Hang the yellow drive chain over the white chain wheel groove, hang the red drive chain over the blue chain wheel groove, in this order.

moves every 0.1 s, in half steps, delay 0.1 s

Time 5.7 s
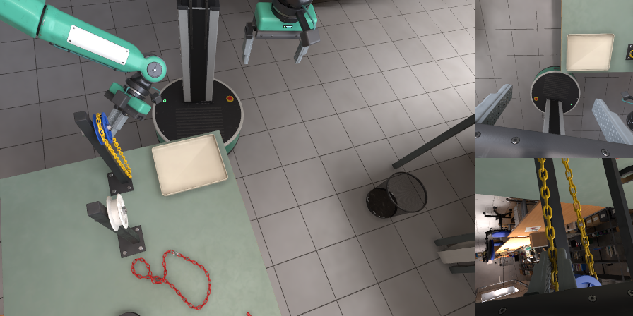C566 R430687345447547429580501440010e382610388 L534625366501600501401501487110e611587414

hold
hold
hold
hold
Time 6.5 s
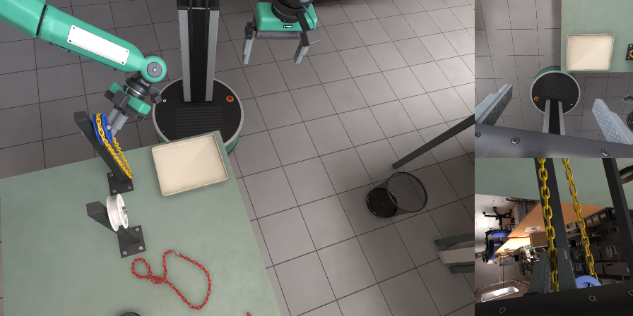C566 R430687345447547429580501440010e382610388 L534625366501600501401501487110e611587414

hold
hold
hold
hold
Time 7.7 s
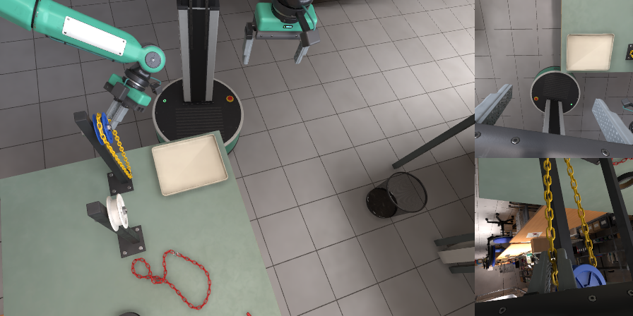C566 R432683351450554432580500441010e378607390 L534625366501600501401501487110e611587414

R515428524518502484500
R518422512518504482500
R519420504518504482500
R525422491516506482500
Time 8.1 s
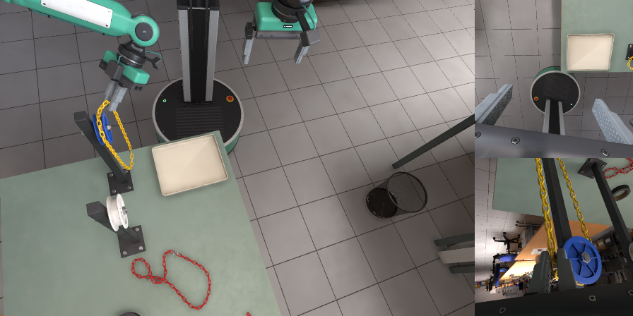C566 R435668356456568441579498439010e372598395 L534625366501600501401501487110e611587414

R532426478516508482500
R538434465514510482500
R541440457512510482500
R544454450508514481500
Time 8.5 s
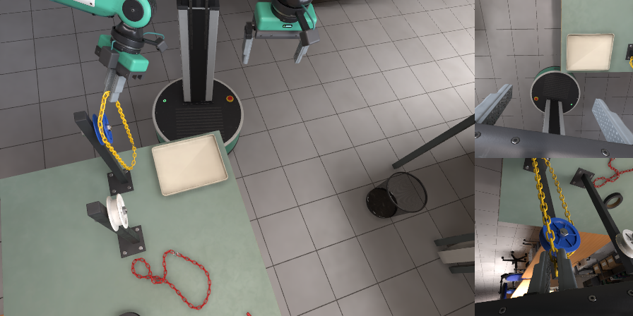C566 R441653351463580452575495434010e372591396 L534625366501600500401501487110e611587414

R546466444504520481500
R547484438500526482500
R548496432498530482500
R546504428496536482500e566510466
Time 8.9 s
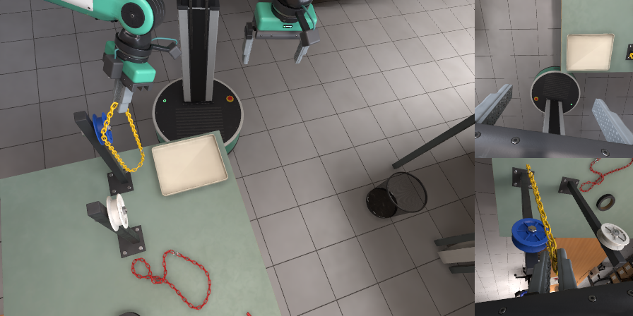C566 R450646338468586461563488423010e381590391 L534625366501600500401501487110e611587414

R541506425492540483500
R535506423490544483500
R529508426490546483500
R524508435490542485500
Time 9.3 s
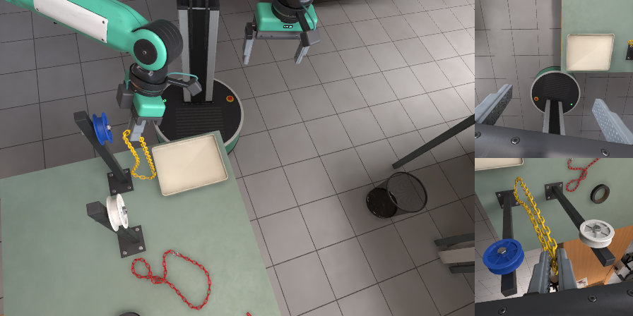C566 R459647322469589467536479409010e394592384 L534625366501600501401501487110e611587414

R518506448490534487500
R509502471493520493500
hold
hold
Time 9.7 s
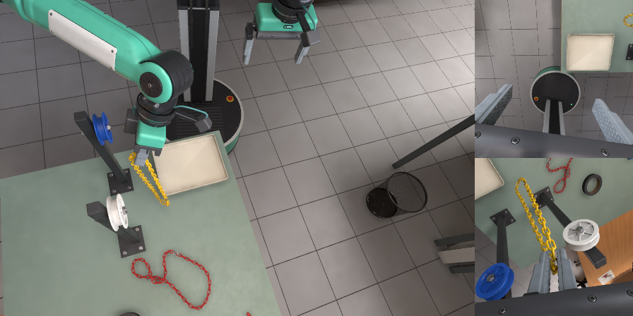C566 R463649310469590470511472405010e404595381 L534625366501600501401501487110e611587414

hold
hold
hold
hold
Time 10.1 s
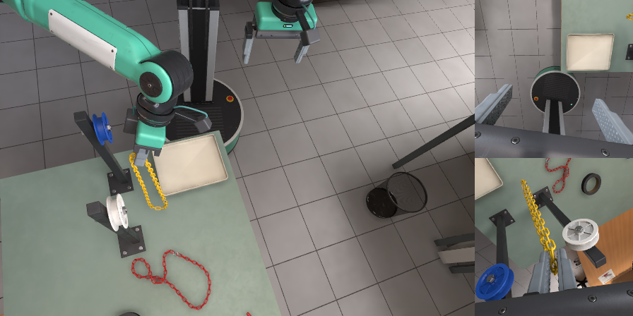C566 R463649310469590469511471405010e404595381 L534625366501600500401501487110e611587414

hold
hold
hold
hold
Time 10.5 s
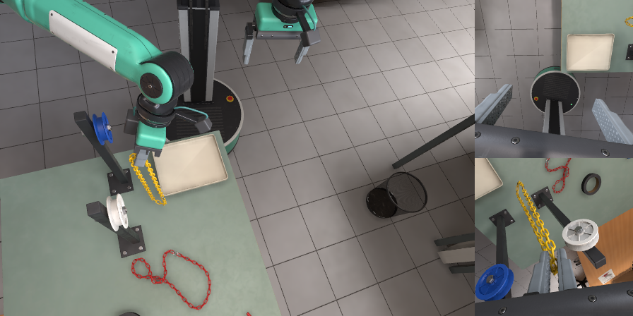C566 R463649310468590469511471405010e404595381 L534625366501600501401501487110e611587414

hold
hold
hold
hold
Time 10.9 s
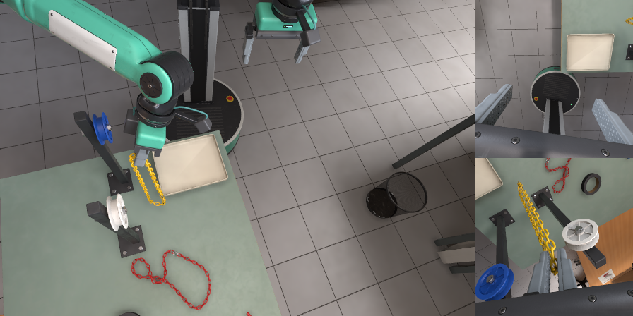C566 R463649310468590469511471405010e404595381 L534625366501600501401501487110e611587414

hold
hold
hold
hold
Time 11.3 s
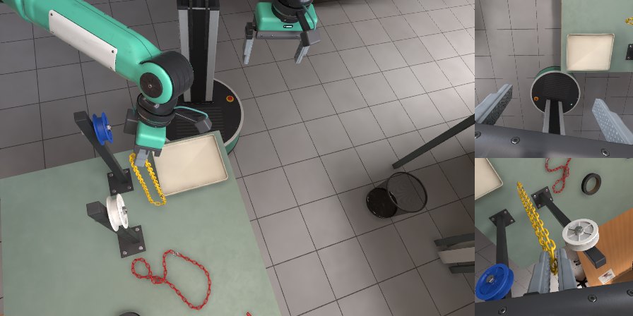C566 R463649310468590469511471405010e404595381 L534625366501600501401501487110e611587414

R486502488498504496500
R475506473495508491500
R461508464495510489500
R455508463493508489500
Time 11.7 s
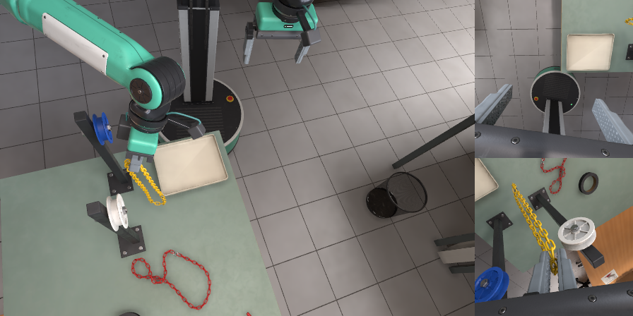C566 R460650306471590469506469405010e403596381 L534625366501600500401501487110e611587414

R460506465495506489500
R470504469497504490500
R488504467497500494500
R504506463498500498500
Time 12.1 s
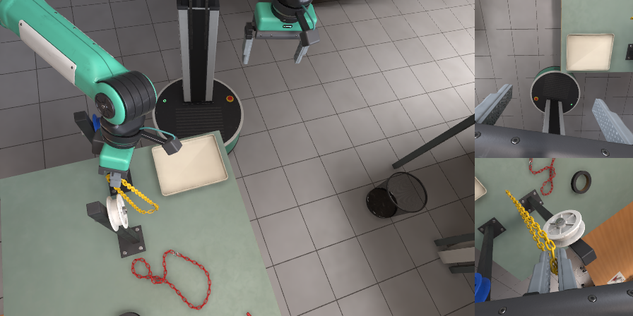C566 R452652299476592467500466406010e398599382 L534625366501600500401501487110e611587414

R515508458496506497500
R521508453493514493500
R518510449488526487500
R514510450485540480500
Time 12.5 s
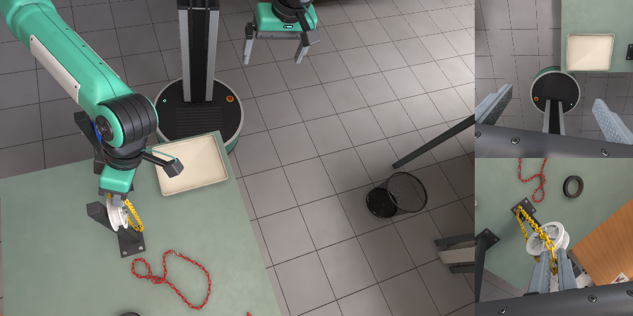C566 R455654288478591466492463407010e406601380 L534625366501600501401501487110e611587414

R509512455483552474500
R505512459481560472500
R500518468480564470500
R497520472480566468500
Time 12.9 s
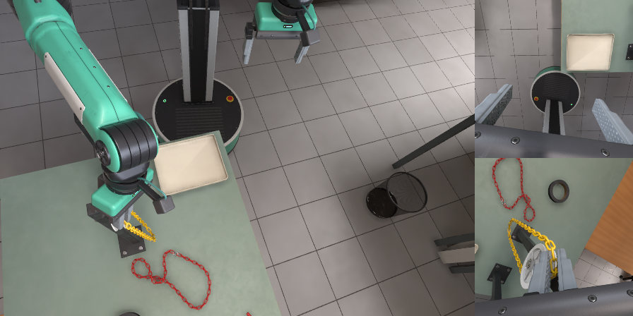C566 R456658278480591463450458424010e416605378 L534625366501600500401501487110e611587414

R495522476480568468500
R495522476480566468500
R496518480483558474500
R496514486487546479500
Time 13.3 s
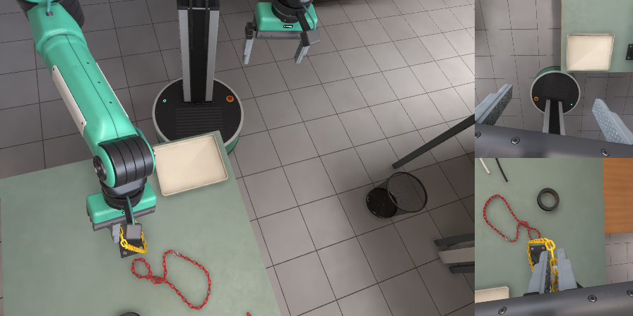C566 R456663272482590459413466464010e420609377 L534625366501600500401501487110e611587414

R497506494492526487500
hold
hold
hold
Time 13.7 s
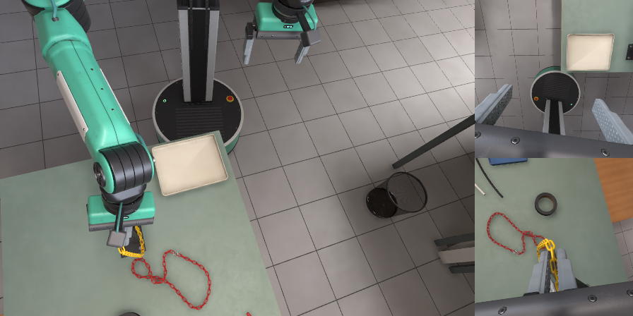C566 R455664270482589458406472480010e423611377 L534625366501600501401501487110e611587414

hold
hold
hold
R499498506
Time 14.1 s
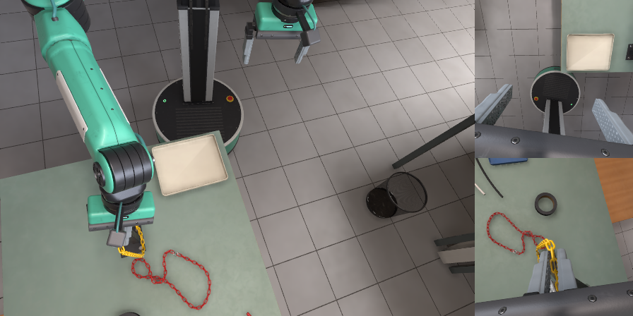C566 R455664270482589458406472480010e423611377 L534625366501600501401501487110e611587414

hold
hold
hold
hold
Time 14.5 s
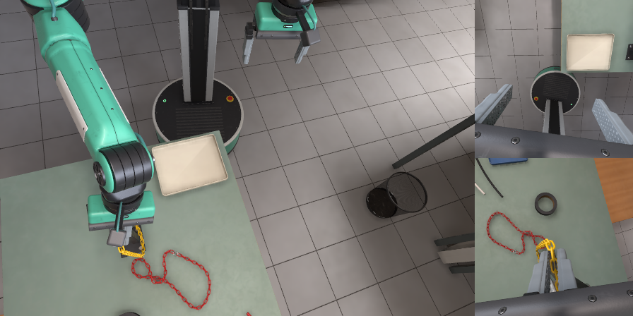C566 R455664271482589458406472480010e422611377 L534625366501600501401501487110e611587414

hold
hold
hold
hold
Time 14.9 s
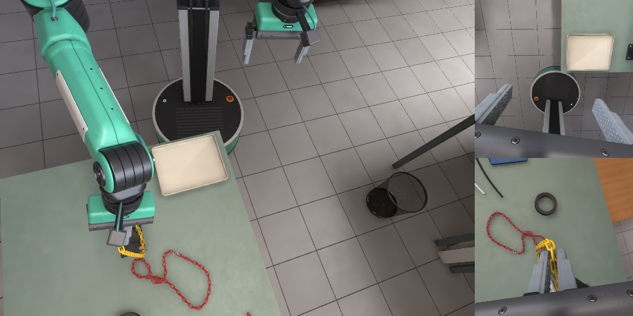C566 R455665271482589458406472480010e422611377 L534625366501600501401501487110e611587414

hold
hold
hold
hold
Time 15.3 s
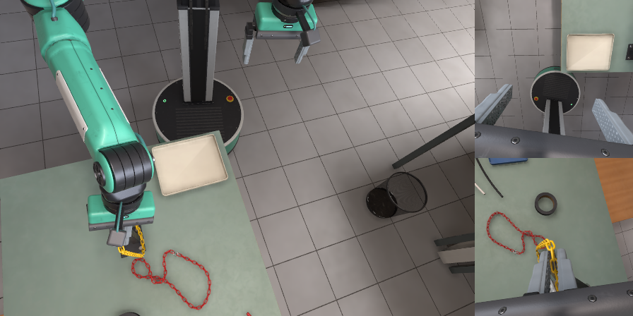C566 R455665271482589458406472480010e422611377 L534625366501600501401501487110e611587414

hold
hold
hold
hold
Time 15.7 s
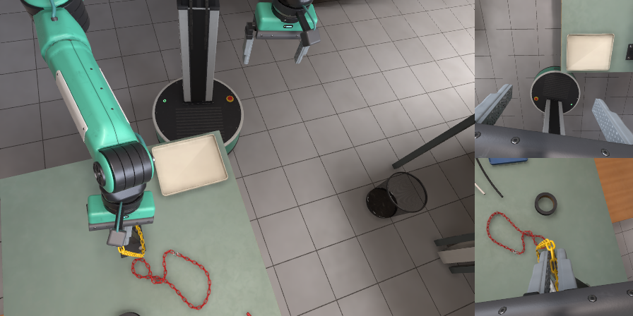C566 R455665271482589458406472480010e422611377 L534625366501600501401501487110e611587414

hold
hold
hold
hold
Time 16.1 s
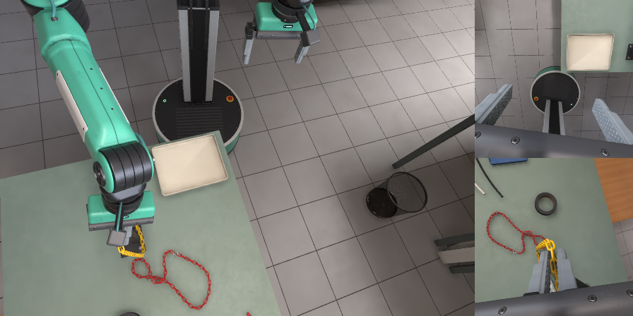C566 R455665271482589458406472480010e422611377 L534625366501600501401501487110e611587414

hold
hold
hold
hold
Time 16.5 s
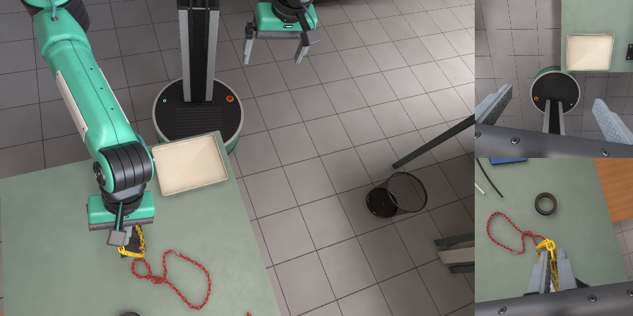C566 R455665271482589458406472480010e422611377 L534625366501600501401501487110e611587414

hold
hold
hold
hold
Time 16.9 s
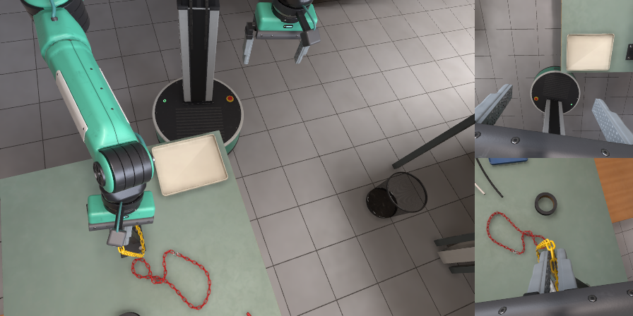C566 R455665271482589458406472480010e422611377 L534625366501600501401501487110e611587414

hold
hold
hold
hold
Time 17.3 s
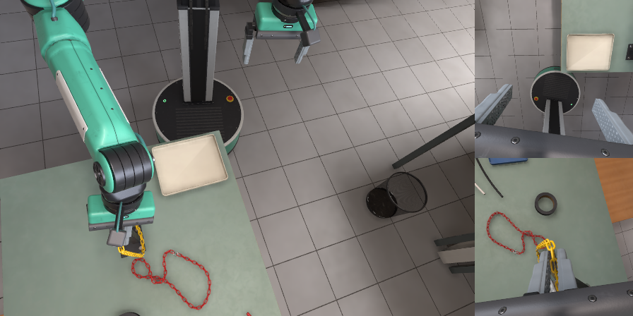C566 R455665271482589458406472480010e422611377 L534625366501600501401501487110e611587414

hold
hold
hold
hold
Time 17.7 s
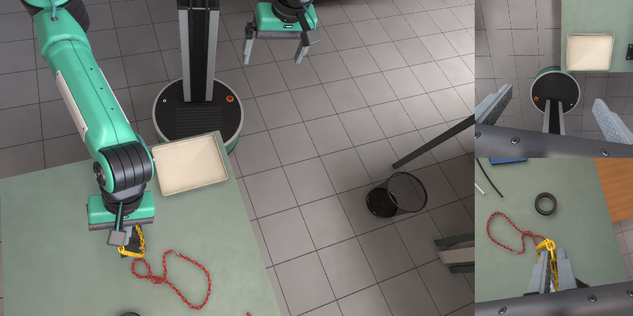C566 R455665271482589458406472480010e422611377 L534625366501600501401501487110e611587414

hold
hold
hold
hold
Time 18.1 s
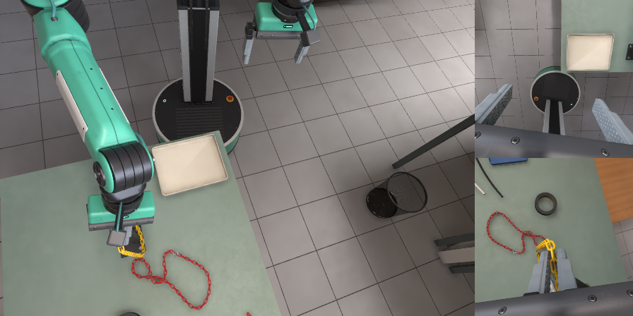C566 R455665271482589458406472480010e422611377 L534625366501600501401501487110e611587414

hold
hold
hold
hold
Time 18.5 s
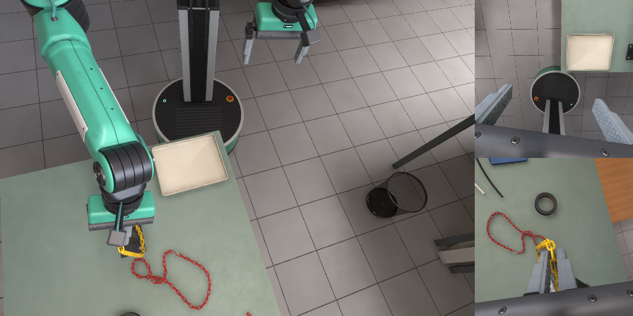C566 R455665271482589458406472480010e422611377 L534625366501600501401501487110e611587414

hold
hold
hold
hold
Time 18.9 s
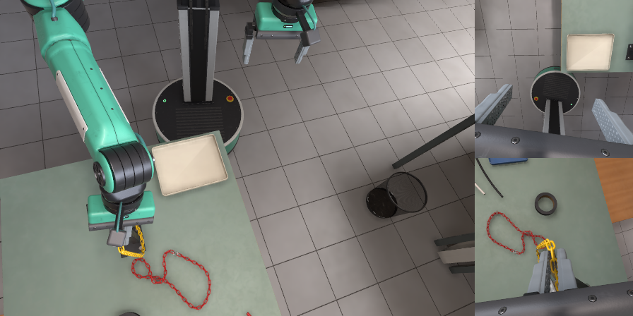C566 R455665271482589458406472480010e422611377 L534625366501600501401501487110e611587414

hold
hold
hold
hold
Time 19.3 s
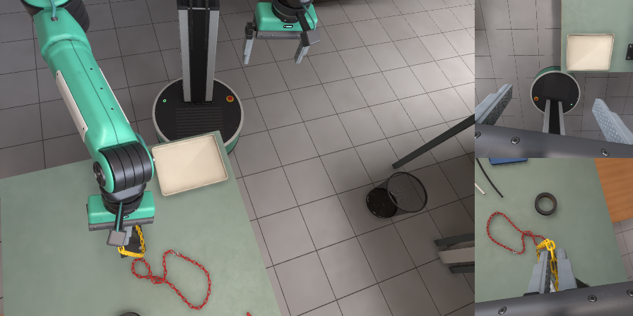C566 R455665271482589458406472480010e422611377 L534625366501600501401501487110e611587414

hold
hold
hold
hold
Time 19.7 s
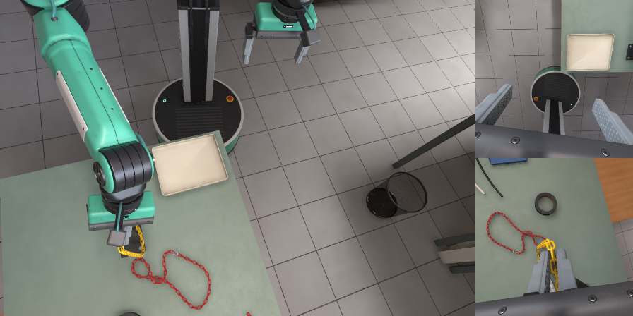C566 R455665271482589458406472480010e422611377 L534625366501600501401501487110e611587414

hold
hold
hold
hold
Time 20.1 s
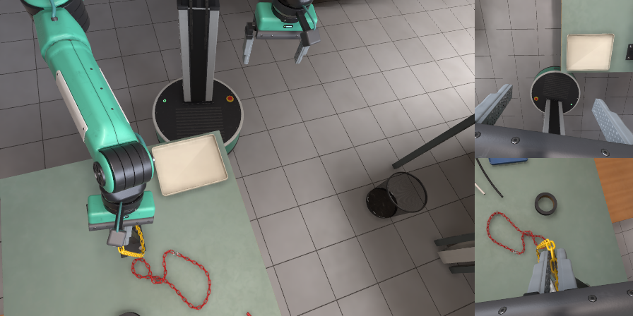C566 R455665271482589458406472480010e422611377 L534625366501600501401501487110e611587414

hold
hold
hold
hold
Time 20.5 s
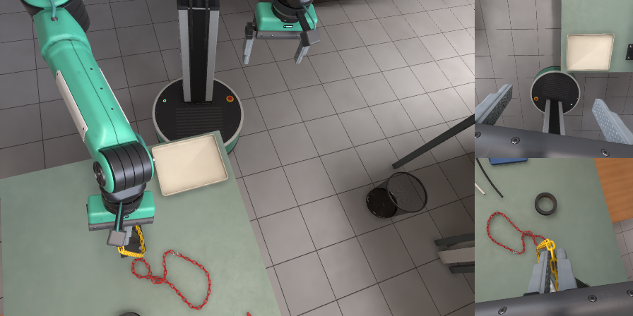C566 R455665271482589458406472480010e422611377 L534625366501600501401501487110e611587414

hold
hold
hold
hold
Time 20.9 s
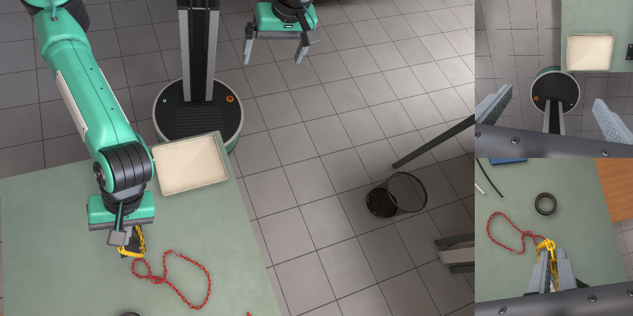C566 R455665271482589458406472480010e422611377 L534625366501600501401501487110e611587414

hold
hold
hold
hold
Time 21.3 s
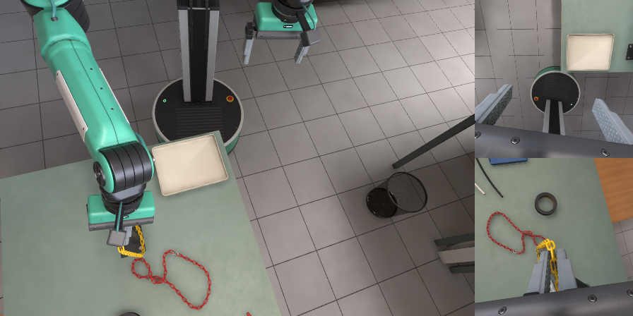C566 R455665271482589458406472480010e422611377 L534625366501600501401501487110e611587414

hold
hold
hold
hold
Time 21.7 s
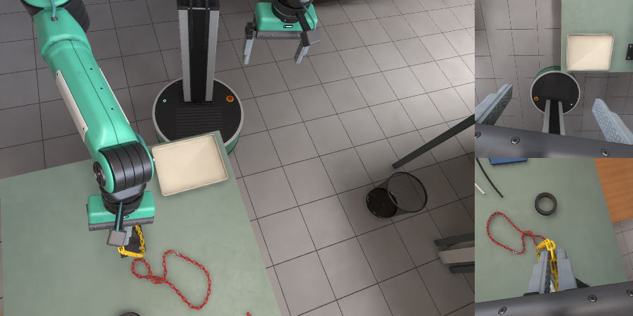C566 R455665271482589458406472480010e422611377 L534625366501600501401501487110e611587414

hold
hold
R499496506500500500522
hold
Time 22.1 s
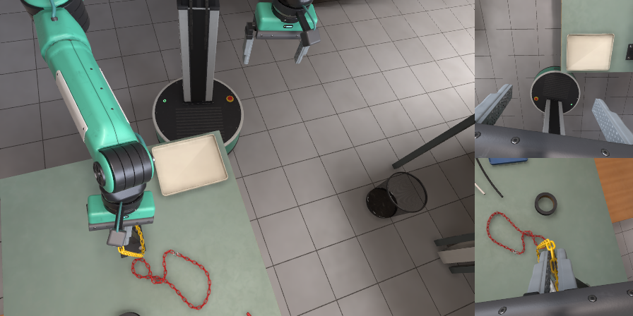C566 R455665271482589458406472480011e422611377 L534625366501600501401501487110e611587414

hold
R498498504
hold
hold
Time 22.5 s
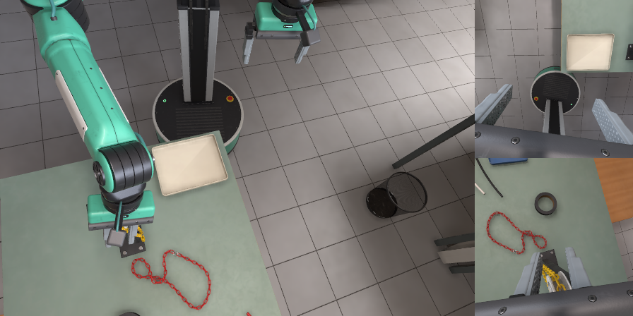C566 R455664271482589459406471480032e422611377 L534625366501600501401501487110e611587414

hold
hold
R517486506498500496500
R537476510495498493500
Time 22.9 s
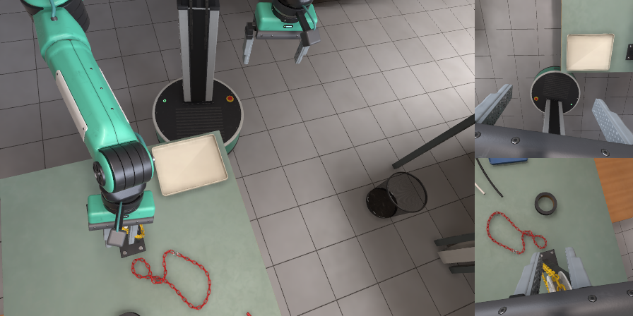C566 R455664271482589458406472480032e422611377 L534625366501600501401501487110e611587414

R560470513493492489500
R574472513492488487503
R590476513494482485500
R603482516494478483505
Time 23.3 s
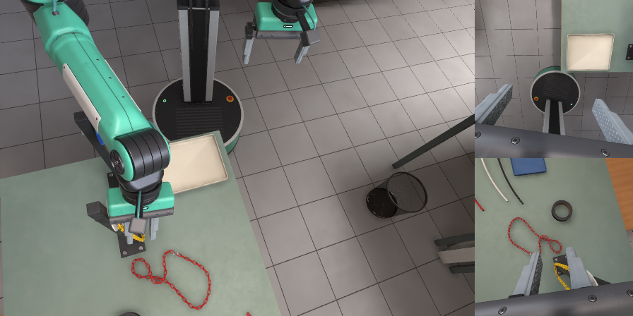C566 R469659272492588453406478475035e423609377 L534625366501600500401501487110e611587414

R611488517494474481500
R613492517492472481500
R611492517492472481500
R603492516494472483504
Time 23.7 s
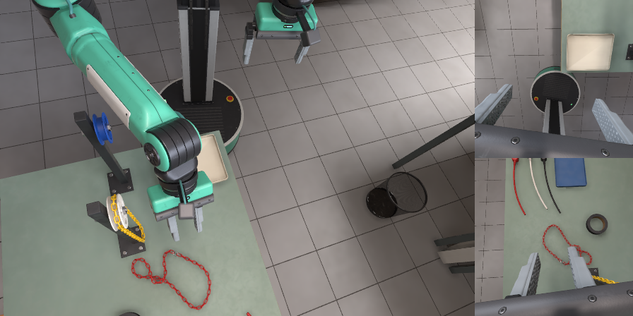C566 R493657274513585449410489458038e428611377 L534625366501600501401501487110e611587414

R588492514494476485500
R568494512494482487500
R537494510497490492500
R513496507
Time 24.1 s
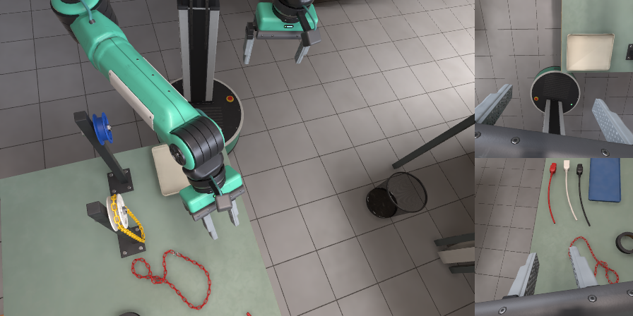C566 R511656276530581450417496445042e435613377 L534625366501600501401501487110e611587414

hold
hold
hold
hold
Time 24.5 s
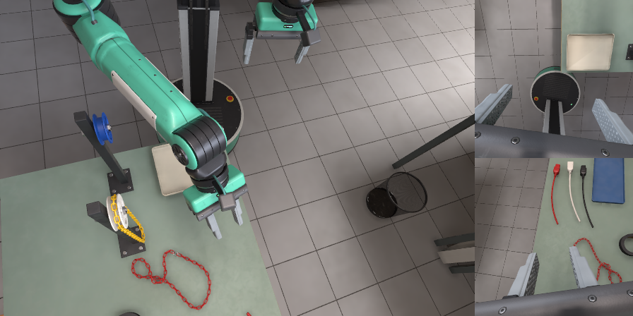C566 R511656276530581450417497444042e437613377 L534625366501600500401501487110e611587414

hold
R494498503
hold
hold
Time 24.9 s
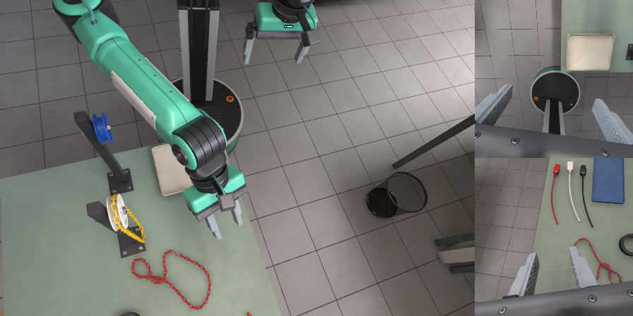C566 R511656276530581450417497445042e436613377 L534625366501600501401501487110e611587414

hold
hold
hold
hold
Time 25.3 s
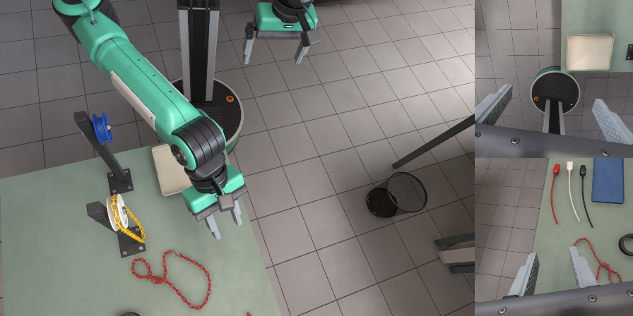C566 R511656276530581450417497445042e436613377 L534625366501600501401501487110e611587414

hold
hold
hold
hold
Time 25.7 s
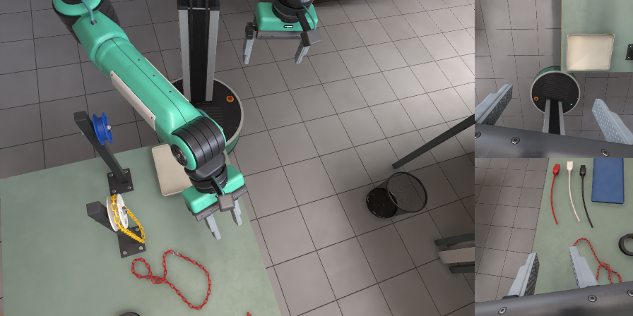C566 R511656276530581450417497445042e436613377 L534625366501600501401501487110e611587414

hold
hold
hold
hold
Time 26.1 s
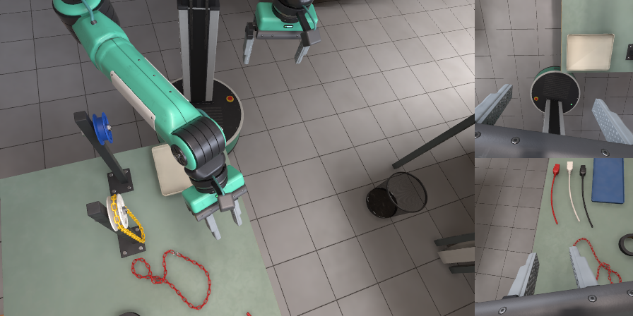C566 R511656276530581450417497445042e436613377 L534625366501600501401501487110e611587414

hold
hold
hold
hold
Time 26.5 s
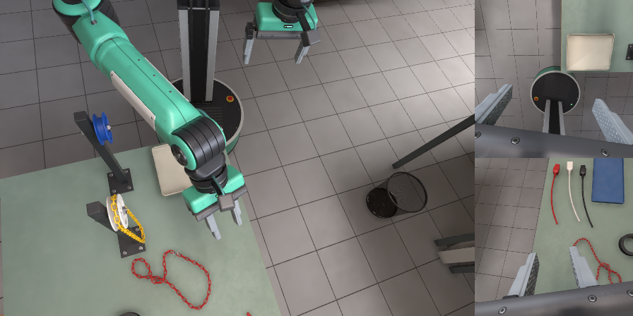C566 R511656276530581450417497445042e436613377 L534625366501600501401501487110e611587414

hold
hold
hold
hold
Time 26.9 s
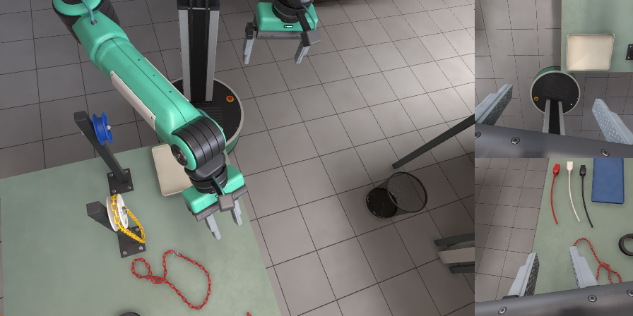C566 R511656276530581450417497445042e436613377 L534625366501600501401501487110e611587414

hold
hold
hold
hold
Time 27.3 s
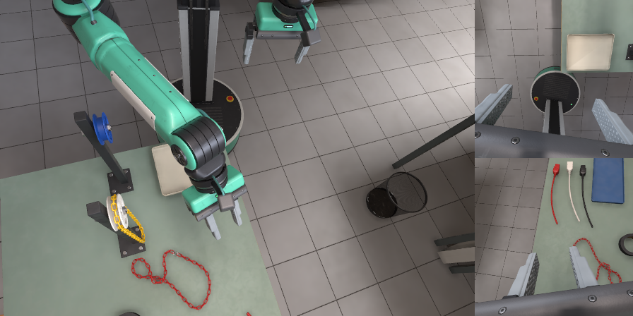C566 R511656276530581450417497445042e436613377 L534625366501600501401501487110e611587414

hold
hold
hold
hold
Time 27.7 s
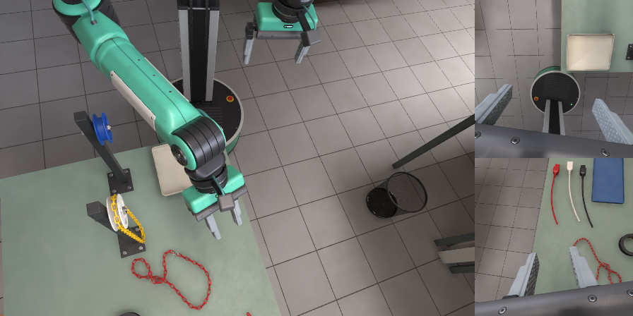C566 R511656276530581450417497445042e436613377 L534625366501600501401501487110e611587414

hold
hold
hold
hold
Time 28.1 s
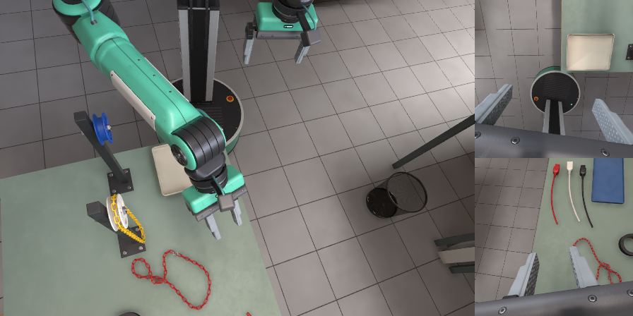C566 R511656276530581450417497445042e436613377 L534625366501600501401501487110e611587414

L498500502
R498504504e510508501 L498504504e498504498
R498512504e510516501 L498512504e498512498
R497518504e510524501 L498520502e496522498
